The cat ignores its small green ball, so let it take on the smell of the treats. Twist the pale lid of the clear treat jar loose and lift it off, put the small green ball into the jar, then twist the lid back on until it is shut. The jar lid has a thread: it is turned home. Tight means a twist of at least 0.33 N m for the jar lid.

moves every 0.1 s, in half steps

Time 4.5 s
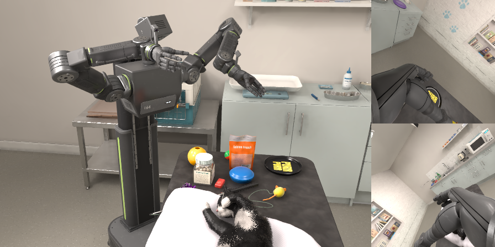C523 R501568548597509476476503403081t513490603i518589604m503590605r489590602l476588586e393581568 L579619619530537412421458455081t513510603i518411604m503411605r489410602l476412586e560571715

R499498502 L499498502
hold
Li501500500r500509501l500502501
Lm501500500r500536496l502520506
Li502500500m502500500r502554473l505545497
Lr502544457l506551473
Lr502520462l503532461
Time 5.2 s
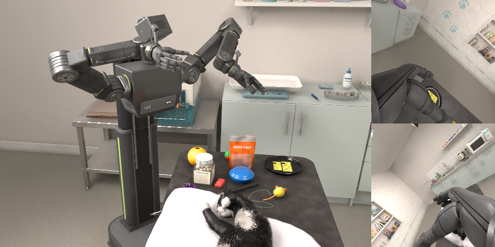C523 R501568548597509476476503403081t513490603i518589604m503590605r489590602l476588586e394580568 L579618619530537412421458455081t513510603i520411604m505411605r491464578l481458582e560571715

Ll502510471
hold
Lr500499496l501500495
Lr500500498l500500498
Ri501500500r500491501l500498501 Lr500500498l500500498
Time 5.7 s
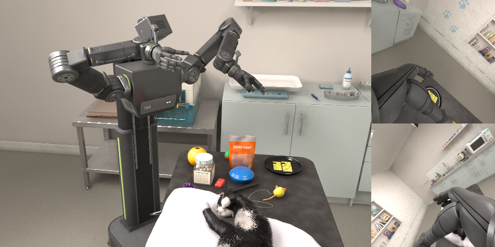C523 R501568548597509476476503403081t513490603i518589604m503590605r489590602l476588586e394580568 L579618619530537412421458455081t513511603i520411604m505411605r492467556l482467552e560571715

Rm501500500r500464495l502480506 Lr500500499l500500499
Ri502500500m502500500r502446473l505455497
Rr502457456l506449473 Ll500500499
Rl503468461
Rl502490471
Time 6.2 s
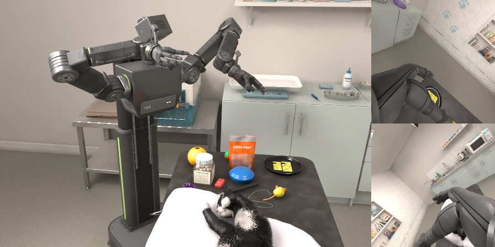C523 R501568548597509476476503403081t513490603i520589604m505590605r491533561l482532558e394580568 L579618619530537412421458455081t513511603i520411604m505411605r492467556l482467550e560571715

hold
Rr500500496l501500495
R498496501r500501497l500500496 L498496501
R498484501r500501497l500501498e500486500 L498484501e501484498
R497470503l500500499e500470500 L498468501e501468498
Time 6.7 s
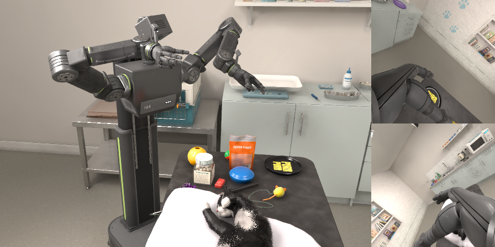C523 R501566548597509476476503403081t513489603i520589604m505590605r491534556l482533551e394580568 L579617619530537412421458455081t513511603i520411604m505411605r492467556l482467550e560571715

R497452503e500454500 L499452502e500454500
R497440503e502448499 L499440502e499448502
R499438502e502446501 L499438502e497446503
R499442502e502448499 L499442502e498448501
R499448502e502450499 L499448502e499448498
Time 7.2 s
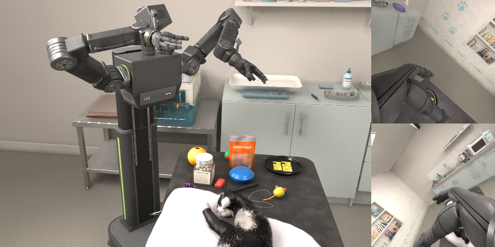C523 R501554548597509476476503403081t513489603i520589604m505590605r491534556l482533550e394569568 L579605619530537412421458455081t513511603i520411604m505411605r492467556l482467550e559560716

R498446501e502448499 L499448502e499448498
R498446501e500448500 L498448501e501448498
R499448502e500448500 L496448501e501450498
R497450503e502450499 L497450503e501450498
R499450502e501450498 L499450502e501450498
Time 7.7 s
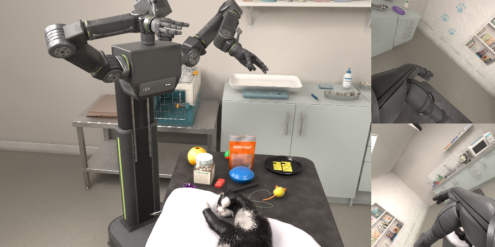C523 R501543548597509476476503403081t513489603i520589604m505590605r491534556l482533550e394558568 L578594619530537412421458455081t513511603i520411604m505411605r492467556l482467550e559549715

R498448501e501450498 L499448502e501448498
R499454502e499450498 L499454502e503448495
R497466503e499458498 L499466502e505456495
R497482503 L499482502
hold
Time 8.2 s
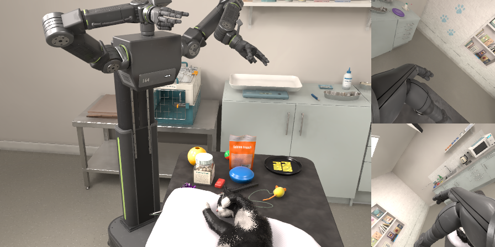C523 R501535548597509476476503403081t513489603i520589604m505590605r491534556l482533550e393548568 L579586619530537412421458455081t513511603i520411604m505411605r492467556l482467550e560539715

hold
hold
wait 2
L499502504499500502500
L502510508501498510500
L506522513500496521500
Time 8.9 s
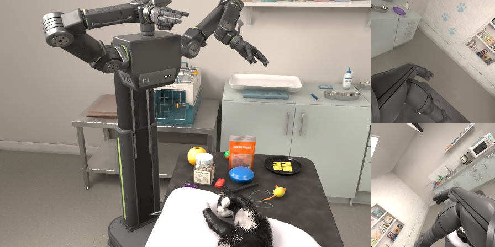C523 R501535548597509476476503403081t513489603i520589604m505590605r491534556l482533550e393548568 L579587619530538412423456455081t513511603i520411604m505411605r492467556l482467550e560539716

L509534518499494534500e511526524
L508546523496494547500e514538534
L502558522492494560500e517550539
L493564519487496572500e523564544
L482566509478498585500e525580545
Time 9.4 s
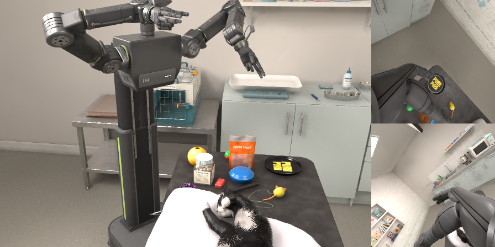C523 R501535548597509476476503403081t513489603i520589604m505590605r491534556l482533550e393548568 L579599623516542411450426456081t513511603i520411604m505411605r492467556l482467550e563549723

L470558496468500594500e527594544
L462546482458500603500e529610538
L457530464447500608500e529624531
L461512449437496615500e528636519
L472494435429490617500
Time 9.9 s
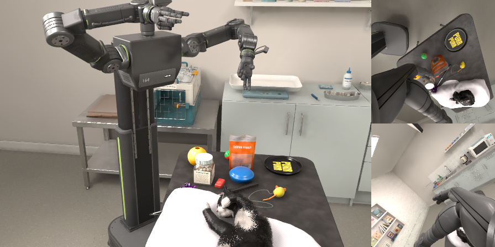C523 R501535548597509476476503403081t513489603i520589604m505590605r491534556l482533550e393548568 L571606616495508400524403491081t513511603i520411604m505411605r492467556l482467550e569573731

L491486424426482620500e524658483
L509490414430472621500e519664457
L525508402439464623500e515660434
L525540389458460624500e508654409
L508580373480460622500e500644388
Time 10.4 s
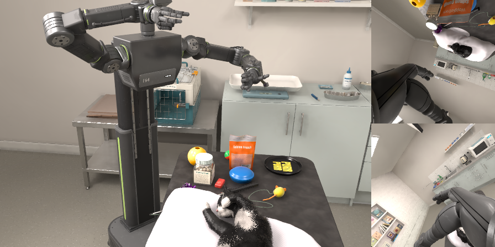C523 R501535548597509476476503403081t513489603i520589604m505590605r491534556l482533550e393548568 L576607596533472410585467541081t513511603i520411604m505411605r492467556l482467550e574607721

L471618359505468615500e491630363
L418650348530480606500e482610347
L354670350553496593500e472588333
L288676364571516578500e463564323
L258664393585530559500e459534324
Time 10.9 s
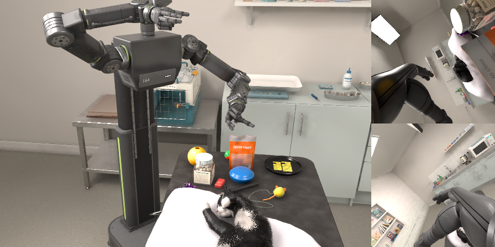C523 R501535548597509476475503403081t513489603i520589604m505590605r491534556l482533550e393548568 L551643563543529414586518549081t513511603i520411604m505411605r492467556l482467550e570631688

L323636423590526541500e472492340
L415600447592516526500e488452360
L482566466588508519500e500426380
L503532481583508516500e499414392
L488510495575512516500e491416401
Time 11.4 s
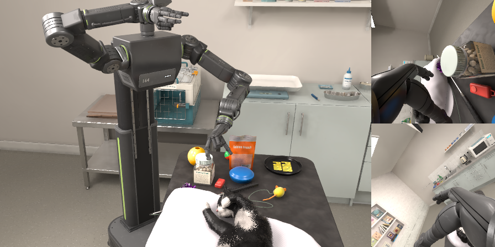C523 R501535548597509476476503403081t513489603i520589604m505590605r491534556l482533550e393548568 L535664553524583449588504547081t513511603i520411604m505411605r492467556l482467550e566623658

L464492506568520514500e481420408
L446482515561528512500e470428415
L443470520553530512500e466434424
L448460521545528512500e467436434
L458454520537526513500e468442445
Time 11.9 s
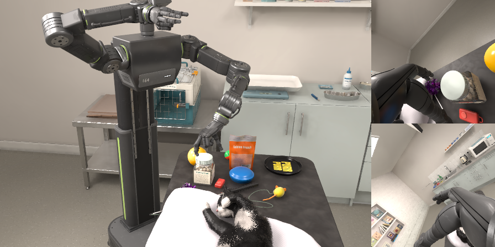C523 R500535547597509476476503403081t513489603i520589604m505590605r491534556l482533550e393548568 L524659557509598484596496528081t513511603i520411604m505411605r492467556l482467550e561607641

L465454516530522512500e469450455
L473456514524518510500e471460462
L476464511517514510500e475468472
L480472510512512507500e480476479
L488482508e487484485
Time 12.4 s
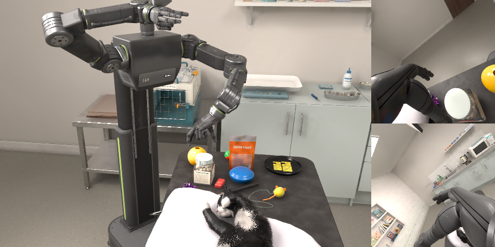C523 R501535548597509476476503403081t513489603i520589604m505590605r491534556l482533550e393548568 L518651560500600499599500516081t513511603i520411604m505411605r492467556l482467550e556598633

L493490506
R501498504
hold
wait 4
L500498506
L500498508
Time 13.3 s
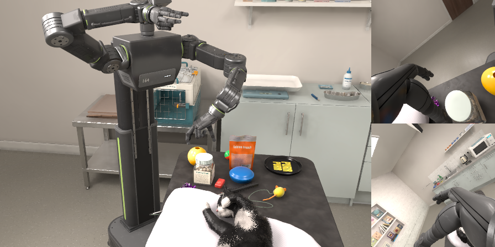C523 R501535547597509476476503403081t513489603i520589604m505590605r491534556l482533550e393548568 L518651560500600500599500515081t513511603i520411604m505411605r492467556l482467550e556597633

hold
hold
hold
R501504502505498496500 L499502502500508500500
R499510502512498492500 L499508502500516500500
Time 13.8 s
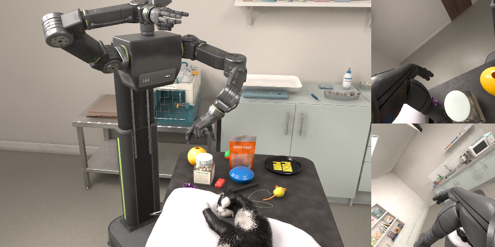C523 R501536547597508477476505403081t513489603i520589604m505590605r491534556l482533550e393548568 L518651560500600500599500513081t513511603i520411604m505411605r492467556l482467550e556597633

R498522499527494484500 L499516502500528500500
R497534497542492478500 L499522502500536500500e458502468
R496546493554488470500 L499520502500534500500e457496466
R494552493563488466500 L499512502500528500500e463494471
R494556493566486463500
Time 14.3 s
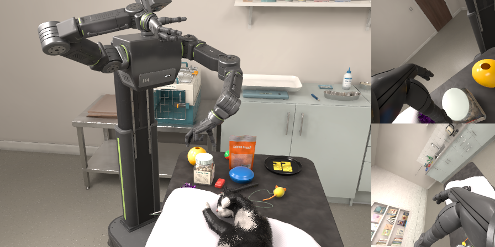C523 R500544546599496484488543410081t513489603i520589604m505590605r491534556l482533550e390555565 L518655560500600500599500490081t513511603i520411604m505411605r492467556l482467550e549597627

R494558493568486462500 L501500504
R496562495568486462500
R496564495569486464500
R496566495571488464500e471548500
R495568495571488464500
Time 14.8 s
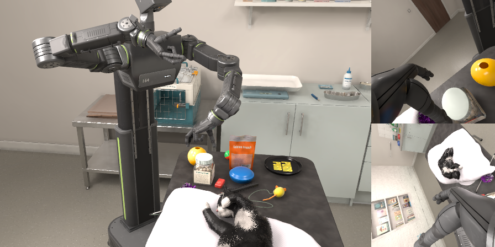C523 R499558544596475486514583445081t513489603i520589604m505590605r491534556l482533550e384567564 L518655560500600500599500488081t513511603i520411604m505411605r492467556l482467550e548597627

R495568497571488464500
R496570499569488464500
R496568501569488464500
R497568503569490464500
R497568503570490462500
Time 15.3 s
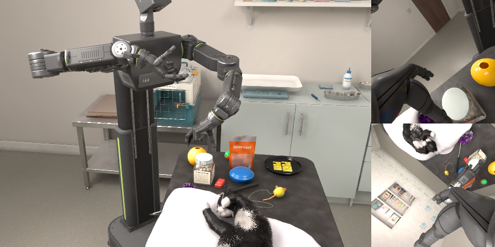C523 R498573543588459476541591496081t513489603i520589604m505590605r491534556l482533550e378577565 L518655560500600500599500489081t513511603i520411604m505411605r492467556l482467550e548597627

R497568505570490462500
R500566506567492465500
R500562506564492468500
R501554510554494470500
R501546510547496474500
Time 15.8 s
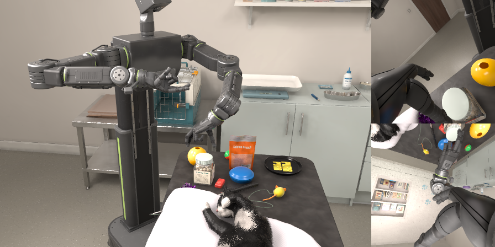C523 R497586542579454459561569540081t513489603i520589604m505590605r491534556l482533550e376586566 L518655560500600500599500489081t513511603i520411604m505411605r492467556l482467550e548597627

R501540510542498478500
R501540510540498479500
R501546510545498475500
R501552510552498471500
R499558511561498466500e513618532
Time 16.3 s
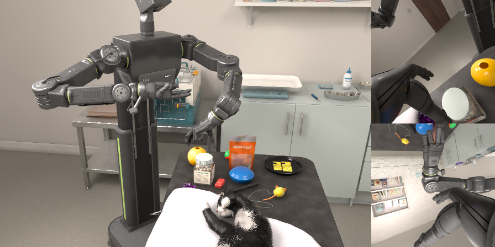C523 R497596543572457445570538561081t513489603i520589604m505590605r491534556l482533550e376605568 L518655560500600500599500489081t513511603i520411604m505411605r492467556l482467550e548597627

R497562513566498463500
R497564513570500462500
R498566515570502462500
R499566517570502462500
R499564517570502462500
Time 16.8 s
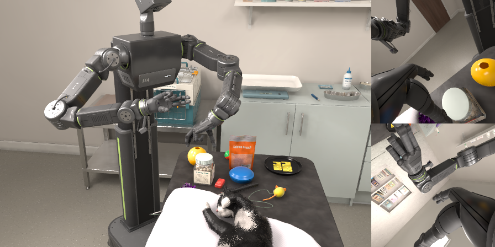C523 R496611545562474426572482567081t513489603i520589604m505590605r491534556l482533550e380631580 L518655560500600500599500489081t513511603i520411604m505411605r492467556l482467550e548597627

R501564518570502462500e533596580
R501562518570504462500e536590585
R502562520570504462500e537580587
R499562519570504462500e534566586
R500562521570504462500e534556584
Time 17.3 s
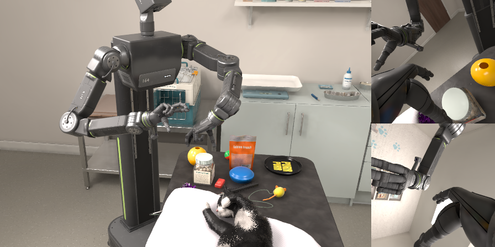C523 R496625548556501417561432541081t513489603i520589604m505590605r491534556l482533550e386650598 L518655560500600500599500489081t513511603i520411604m505411605r492467556l482467550e548597627

R500562521570504462500e534550584
R500562521570504462500e536542583
R500562521570504462500
R500562521570504462500
R500564521568504462500
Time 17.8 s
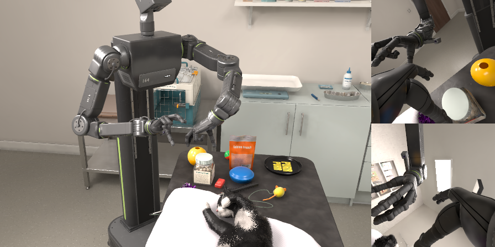C523 R496640552559528424537407494081t513489603i520589604m505590605r491534556l482533550e393658616 L518655560500600500599500489081t513511603i520411604m505411605r492467556l482467550e548597627

R500564521568506462500
R500564521570506462500
R500564521570506462500
R498564521570506462500
R498566521570506462500e515504539
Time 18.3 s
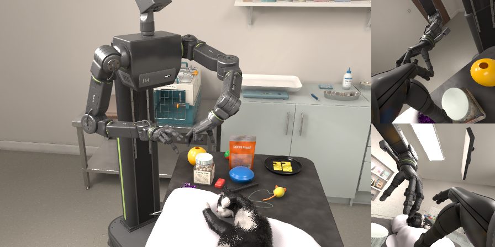C523 R496655557567547442510418444081t513489603i520589604m505590605r491534556l482533550e399661631 L518655560500600500599500489081t513511603i520411604m505411605r492467556l482467550e548597627

R498564521570506462500e500500516
R498564521570506462500e496498509
R497560519568506462500e501498512
R498558521568508460500e501500510
R498558521568508460500e493500498
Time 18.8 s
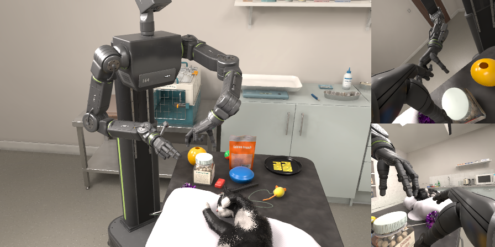C523 R496669562580550465487458410081t513489603i520589604m505590605r491534556l482533550e399661635 L518655560500600500599500489081t513511603i520411604m505411605r492467556l482467550e548597627

R500554521565508463500e489498489
R499550517559506467500
R497538513545506475500
R498526509533504483500 L499500502
R500514506518502491500
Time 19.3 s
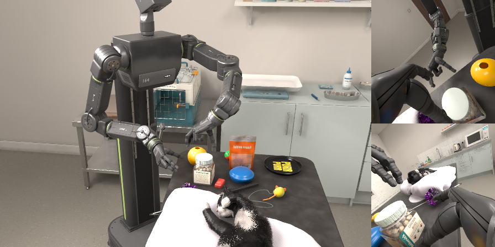C523 R496678565588542479478498402081t513489603i520589604m505590605r491534556l482533550e398661635 L518655560500600500599500489081t513511603i520411604m505411605r492467556l482467550e548597627

hold
hold
R499498502
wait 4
R499498504
hold
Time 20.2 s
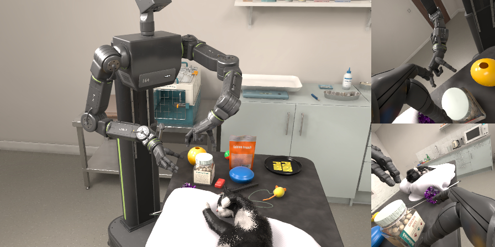C523 R496679565588542480478500402081t513489603i520589604m505590605r491534556l482533550e397661635 L518655560500600500599500489081t513511603i520411604m505411605r492467556l482467550e548598627

hold
hold
R509502502 L503506503
R518508499500498500500 L505514505
R539518498500496500500e530512479 L510530507
R553524496500496500500e535512461 L515544510
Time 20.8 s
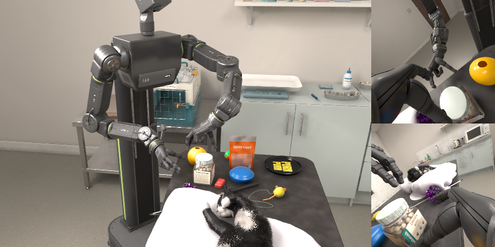C523 R499680565589542481479500402081t513489603i520589604m505590605r491534556l482533550e400662634 L519658561500600500599500489081t513511603i520411604m505411605r492467556l482467550e548599627

R559526494500496500500e536512451 L515550508
R552522494e534508451 L512548507
R546518493e535508461 L505542505
R542514495e534506466 L502540506
R536510496e529504469 L499532504
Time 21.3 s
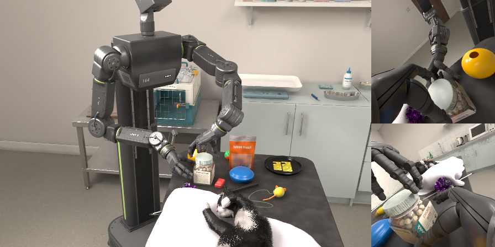C523 R511685564589542482481500402081t513489603i520589604m505590605r491534556l482533550e408664626 L521668562500600500599500489081t513511603i520411604m505411605r492467556l482467550e546605627

R528508496e523502471 L499526504
R516504500
L499506502
hold
Rt500503501i500495501m500497500 Lt500498501i500502501m500502500
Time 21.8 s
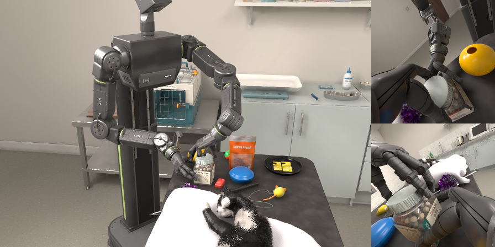C523 R514686563589542482481500402081t513489603i520589604m505590605r491534556l482533550e411664622 L521672562500600500599500489081t513511603i520411604m505411605r492467556l482467550e545607627

Rt500505501i500492501m500495500 Lt500495501i500504501r500500499
Rm500495500 Lt500499500i500501500r500499500
Rt500499500i500495500m500495500
Ri500501500m500495500 Lt500502500i500499500
Rm500495500
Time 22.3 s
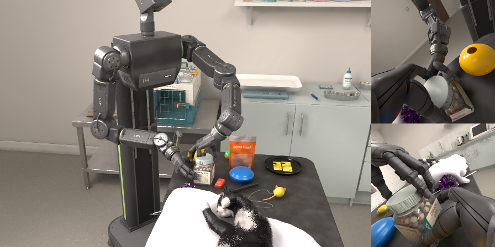C523 R514686563589542482481500402078t513491604i520581605m505582605r491534556l482533550e411664622 L521672562500600500599500489081t513509604i520412605m505412605r492466555l482467550e545607627

Rm500495500
Rm500495500
Rt500506501i500498500m500499500
Rt500512503i500496501m500498500r500500498l500500499
Rt500513503i500495501m500497500l501500498 Li500499500
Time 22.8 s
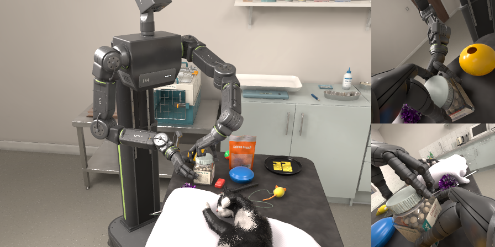C523 R514686563589542482481500402075t513494604i520581605m505580605r491534555l482533550e411664622 L521672562500600500599500489081t513509604i520413605m505412605r492466556l482467550e545607627

Rt500509502m500494500r500500497
Ri500495501m500492500l501500498
Rr500500498l501500498
Rr500500498l500500498
hold
Rt500513502i499494501m500492500r500500498l500500498
Rt500524502i499488501m500487499r500501498l500501498
Rt501535500i499483501m500481498 Lt500495501i500502500m500503500
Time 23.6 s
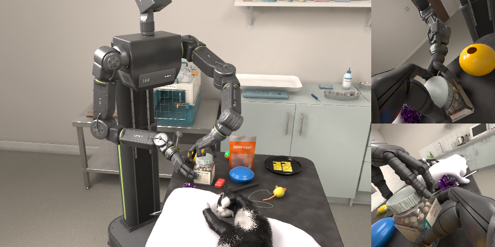C523 R514686563589542482481500402072t513496605i520580606m505579605r492534550l482533545e411664622 L521672562500600500599500489081t513509604i520413605m505412605r492466556l482467550e545607627

Rt501535499i499482500r500501498l500501499 L499498502t500492501i500504500m500505500
Rm499480497l500501499 Li500503500m500505500
Rt501532499r500501498 Lt500496500i500497499m500505500
Rl500501499 Lt500497499i500494498m500505500
Lt500496500m500505500
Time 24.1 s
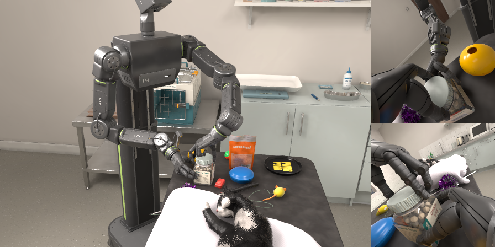C523 R514686563589542482481500402069t513498605i520580605m505579605r492535547l482535543e411664622 L521672562500600500599500489069t513500605i520417606m505420605r492466556l482467550e545607626

Lt500495500m500505500
Lt500499500m500505500
Lm500505500
Lt500492500i500501500m500503500
Lt500478499i500507501m500508499r500500498l501500498
Lt501466496i499512502m500514498
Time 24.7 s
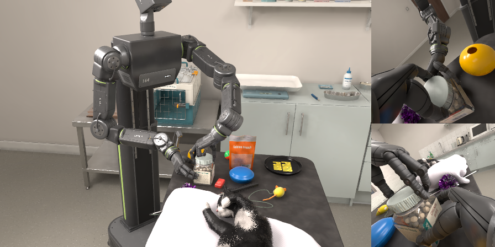C523 R514686563589542482481500402069t513498605i520580605m505579605r492535547l482535543e411664622 L521672562500600500599500489063t513497604i520419607m505424605r492466555l482467549e545607626

L499498504500496500500t502464494i499512502m500516497r500500498
L499498502500478500500t503464493i499513501m500517497r500500498l501500498
L499498502500452500500r500500498
L499498502500422500500r500500498l500500498e574486550
L501498502500400500500t508464494r500500498l500500498
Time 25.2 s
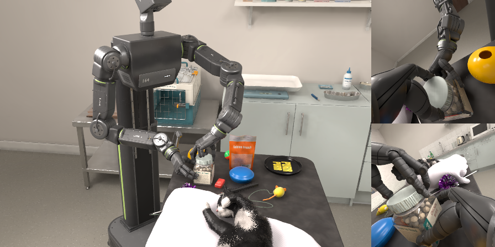C523 R514686563589542483481500402069t513498605i520580605m505579605r492535547l482535543e410664622 L521672562501600501598499519061t504496604i522421607m507425605r492466552l483467546e552606631

L501498502500386500500t514464494i496511501r500500498e573452554
L501498502499386502500t517464494m497517497r500500498l500500498
L501498502497410503500
L497498505499440502500i497511501m499514498r500500498l500499499e508436498
L497498503501460502500
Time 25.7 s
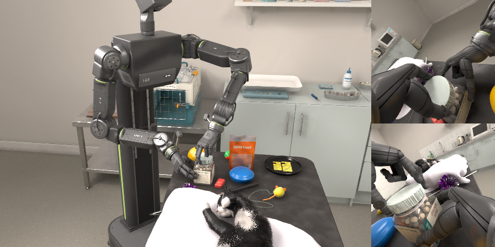C523 R514686563589542483481500402069t512497605i520579605m505579605r492535547l482535543e410664622 L521671562500600500565500576062t516498605i519420607m503428605r492466549l482467544e563594639

L497500503500468500500t503463493r500499498l500499499
L497500503500470500500
L497500503500470500500t502463493l500499499
L499500502500470500500e453430465
L497500505500470500500e454440469
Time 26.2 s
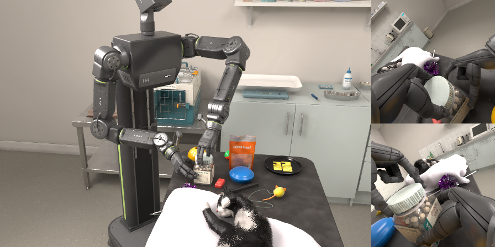C523 R514686563589542483481500402069t512497605i520579605m505579605r492535547l482535543e410664622 L521671562500600500546500589062t514498604i519420607m503427605r492465547l482465543e557580633

L495502505502464499500t503463494i499510501m502513498r499499499e508510506
L495500505500452500500
L502500501498440501500
R504500499 L506500500498430499500
L502500499498412499500
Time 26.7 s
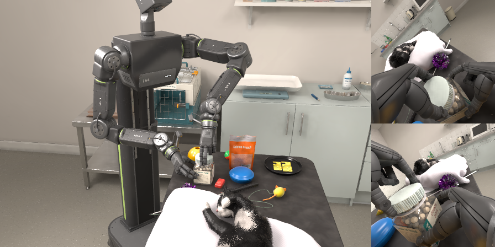C523 R514686563589542483481500402069t512497605i520579605m505579605r492535547l482535543e410664622 L521671562499600501508499600062t512497604i519420607m504426605r491464547l482465543e561587637

L498500501499396498500e481550484
Rt503532500m500481498r500501500 L496498501498386499500
L496498501498388499500e448524456
L498500501499402498500
L498500501499422498500e447502459
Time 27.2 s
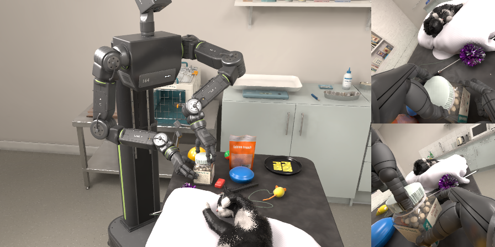C523 R514686563589542483481500402070t513497605i520579605m505579605r492536547l482535543e411664622 L521671562499600500435500576062t512497604i520420607m504426605r491464547l482465543e555595631

L498500501499452498500
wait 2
L499500502
L499500502
Lt504475498i499507501m501510499
Lt501494500i500501500m500502500
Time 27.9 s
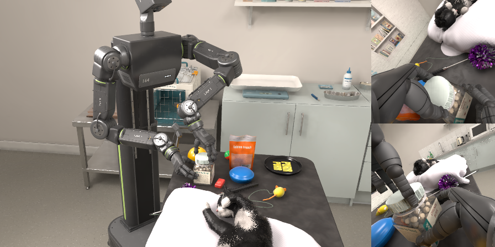C523 R514686563589542482481500402070t513497605i520579605m505579605r492536547l482535543e411664622 L521671562500600499424500565063t512498604i520420607m504426605r491464547l482465543e550595628

Lt500501500i500499500m500499500
Lt500501500i500498500m500498500
Lt500501500m500498500
Lt500502500m500498500
Lt500508500i500498500m500491500r500500501l500500501
Lt501510499i500495498m501489500r500501505l501502502
Lt501507499i500493498r500501504l500501504
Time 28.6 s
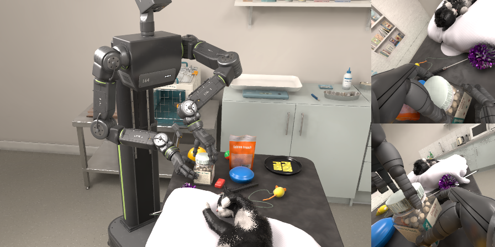C523 R514686563589542482481500402070t513497605i520579605m505579605r492536547l482535543e411664622 L521671562500600499424500565081t512508604i520415606m504414605r491465550l482466544e550595628

Lt501502500l500501503
Li500497499r501502503
Lt500499500l500500501
Lr500501503l501500501
Lr500499503l501500503
